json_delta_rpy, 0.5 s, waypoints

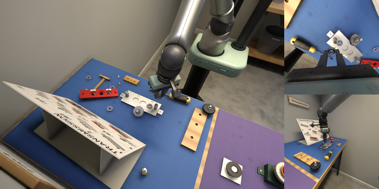R 553 -121 954, -8 -9 -99, 75 -67 0, 24. Camera 977 -17 1496, -56 -25 -79, -45 89 5

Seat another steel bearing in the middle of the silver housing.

{"arm": {"position": {"x": 21.1, "y": -63.4, "z": -42.9}, "rotation": {"roll": -0.1, "pitch": 0.0, "yaw": 0.0}, "grip": 0.00}}
